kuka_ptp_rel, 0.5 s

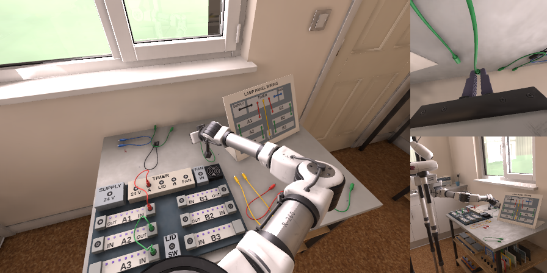R joints 70 84 -105 96 -122 35 33, 875 -168 58, 70 11 -70, -16 99 0, 10. Torso joints 603. Base. Camera 249 -23 669, 70 -20 -69, -28 -96 0

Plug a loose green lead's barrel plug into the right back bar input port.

PTP_REL {A1 -9.82, A2 11.09, A3 4.11, A4 -14.41, A5 38.28, A6 24.02, A7 -38.22}
GRIP(0.0)
